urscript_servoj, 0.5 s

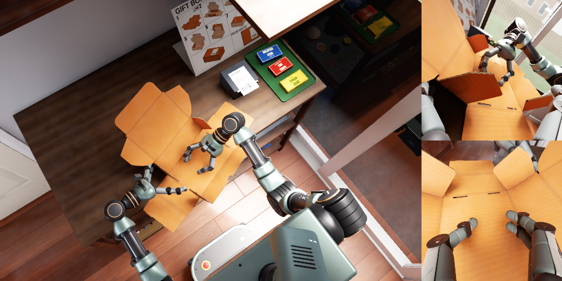R joints 14 0 93 52 -103 2, 475 -54 882, -5 78 -63, 98 17 13, 49, tips 0 -34 145, 12 33 147, -12 33 147. L joints 9 5 90 83 -86 36, 487 39 927, 11 -98 -19, -88 -18 44, 126, tips 0 102 126, 12 -100 130, -12 -100 130. Torso joints 719. Base. Camera 159 93 2089, 28 -20 -94, -56 -83 1
servoj([0.2474, -0.0071, 1.6209, 0.9154, -1.8059, 0.0312]) # right
rq_move(155) # right
set_thumb([0.000, -0.034, 0.145]) # right
set_index([0.012, 0.033, 0.147]) # right
set_middle([-0.012, 0.033, 0.147]) # right
servoj([0.1503, 0.0837, 1.5624, 1.4472, -1.4947, 0.6323]) # left
rq_move(0) # left
set_thumb([0.000, 0.102, 0.126]) # left
set_index([0.012, -0.100, 0.130]) # left
set_middle([-0.012, -0.100, 0.130]) # left
set_torso([0.719])
set_base([0.000, 0.000, 0.0000])

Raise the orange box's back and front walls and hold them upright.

servoj([0.2350, -0.0103, 1.6029, 0.8934, -1.7826, -0.0007]) # right
rq_move(153) # right
set_thumb([0.000, -0.035, 0.146]) # right
set_index([0.012, 0.032, 0.146]) # right
set_middle([-0.012, 0.033, 0.146]) # right
servoj([0.0146, 0.0379, 1.7179, 1.4285, -1.4649, 0.5886]) # left
set_thumb([0.000, 0.101, 0.126]) # left
set_index([0.012, -0.103, 0.127]) # left
set_middle([-0.012, -0.102, 0.128]) # left
set_torso([0.718])
set_base([0.000, 0.000, 0.0003])
